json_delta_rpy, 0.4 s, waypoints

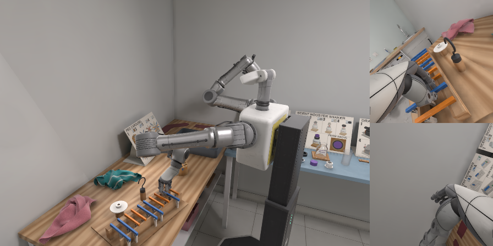R 440 -541 654, 95 -30 8, -24 -88 -42, 104, tips 9 -10 133, 25 112 135, 7 113 135, -11 113 131. L 402 370 79, 0 7 -100, -2 -100 -7, 4, tips 17 -40 134, 25 -60 135, 7 -60 135, -11 -43 69. Base. Camera -325 1138 893, 57 -74 -36, -79 -61 0

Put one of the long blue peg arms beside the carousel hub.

{"right": {"position": {"x": -0.1, "y": 0.1, "z": 0.1}, "thumb": {"thumb_x": 0.0, "thumb_y": 0.1, "thumb_z": 0.0}, "index": {"index_x": 0.0, "index_y": -0.1, "index_z": 0.0}}, "left": {"position": {"x": 0.0, "y": 0.1, "z": 32.4}, "grip": 0.00, "thumb": {"thumb_x": 0.8, "thumb_y": -12.0, "thumb_z": -3.8}, "index": {"index_x": -0.8, "index_y": 5.9, "index_z": -1.9}, "middle": {"middle_x": -0.2, "middle_y": 5.8, "middle_z": -2.5}, "ring": {"ring_x": 0.0, "ring_y": -0.5, "ring_z": -5.0}}}
